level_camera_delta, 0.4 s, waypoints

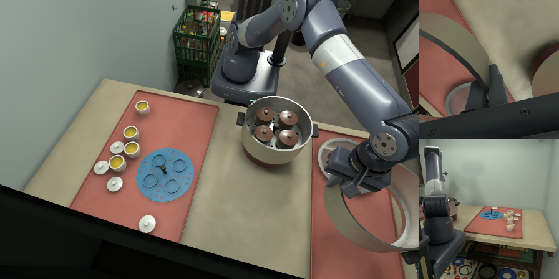R 321 531 190, -1 100 1, -89 -2 46, 4. Base. Camera 738, 1 86 52, 100 -1 0

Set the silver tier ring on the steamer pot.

R422467552500450499496 B500500500
